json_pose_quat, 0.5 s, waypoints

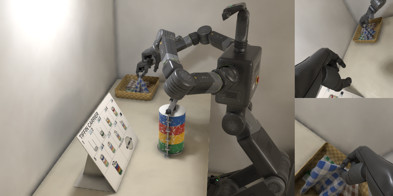R 670 -175 137, 22 7 -97, 94 27 23, 0, tips 16 41 122, 19 56 124, 6 45 63, -10 43 56, -22 42 51. L 388 220 381, 8 -4 -100, -87 48 -9, 18, tips 15 -24 124, 15 -70 125, 7 -44 74, -10 -40 66, -22 -39 60. Base. Camera -270 1584 954, 40 -80 -44, -89 -45 0
{"right": {"position": [0.670, -0.175, 0.137], "rotation": [0.066, 0.597, 0.794, 0.093], "gripper": 0.000, "thumb": [0.016, 0.041, 0.122], "index": [0.019, 0.056, 0.124], "middle": [0.006, 0.045, 0.063], "ring": [-0.010, 0.043, 0.056], "little": [-0.022, 0.042, 0.051]}, "left": {"position": [0.388, 0.220, 0.381], "rotation": [0.023, -0.510, 0.859, -0.038], "gripper": 0.018, "thumb": [0.015, -0.024, 0.124], "index": [0.015, -0.070, 0.125], "middle": [0.007, -0.044, 0.074], "ring": [-0.010, -0.040, 0.066], "little": [-0.022, -0.039, 0.060]}, "base": [0.000, 0.000, 0.000]}

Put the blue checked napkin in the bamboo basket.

{"right": {"position": [0.716, -0.163, 0.111], "rotation": [0.047, 0.706, 0.705, 0.053], "thumb": [0.017, 0.056, 0.116], "index": [0.020, 0.039, 0.117], "little": [-0.021, 0.041, 0.051]}, "left": {"gripper": 0.017, "middle": [0.006, -0.044, 0.074], "little": [-0.021, -0.039, 0.060]}}
